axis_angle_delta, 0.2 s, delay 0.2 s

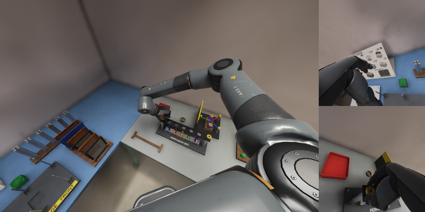R 520 -169 145, -1 -5 -100, 23 -97 4, 19, tips 16 27 123, 25 62 124, 6 61 125, -13 40 66. L 348 602 357, 0 0 -100, -23 -97 0, 96, tips 17 13 122, 29 -106 123, 6 -107 125, -18 -107 121. Base. Head -17 48. Camera 126 -23 720, 64 -20 -74, -30 -95 0

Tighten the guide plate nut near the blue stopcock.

right position: 0.1 0.0 0.1; rotation: -0.01 -0.01 -1.00 53.4; gripper: 0.1; thumb: 0.4 3.1 -1.1; index: -0.1 -1.6 -0.6; middle: 0.0 -1.6 -0.8; ring: 0.0 0.0 -0.5
left position: 0.0 0.0 0.0
base: 0.0 0.0 0.0
